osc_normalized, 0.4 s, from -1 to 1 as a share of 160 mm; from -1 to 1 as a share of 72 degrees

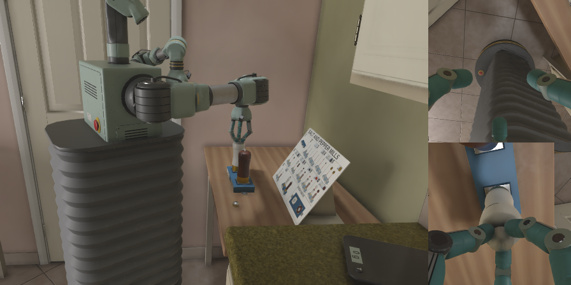R 562 33 183, 0 0 -100, -35 94 0, 17, tips 0 -15 145, 17 5 146, -13 13 146. L 343 219 326, 0 0 -100, 82 -57 1, 65, tips 0 40 146, 35 -20 146, -35 -20 146. Base. Camera -281 -954 605, 55 77 -33, 82 -57 4

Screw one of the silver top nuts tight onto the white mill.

[0.000, 0.000, 0.000, 0.000, 0.000, 0.000, 0.74, -0.006, -0.146, 0.083, 0.240, 0.028, 0.145, -0.170, 0.189, 0.155, 0.000, 0.000, 0.000, 0.000, 0.000, 0.000, 0.08, 0.000, 0.000, 0.000, 0.000, 0.000, 0.000, 0.000, 0.000, 0.000, 0.000, 0.000, 0.000]
